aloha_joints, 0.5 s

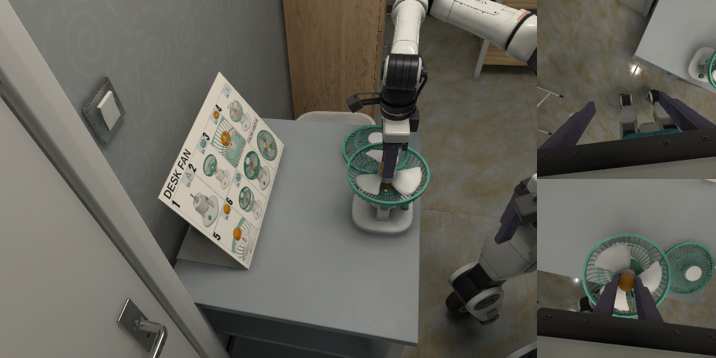R joints 105 68 -99 124 -83 91 83, 370 -285 175, 1 0 -100, -47 -88 0, 31. L joints 116 30 -84 107 118 -101 81, 360 94 326, 0 0 -100, 0 -100 0, 128. Torso joints 348. Base. Camera 754 259 926, -13 -63 -76, -94 33 -12
[2.029, 0.529, -1.459, 1.872, 2.060, -1.764, 1.415, 1.00, 1.837, 1.182, -1.730, 2.156, -1.445, 1.586, 1.453, 0.24, 0.348, 0.000, 0.000, 0.000]

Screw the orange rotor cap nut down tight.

[2.030, 0.526, -1.459, 1.868, 2.061, -1.766, 1.413, 1.00, 1.866, 1.179, -1.779, 2.153, -1.439, 1.565, 1.845, 0.00, 0.347, 0.000, 0.000, 0.000]
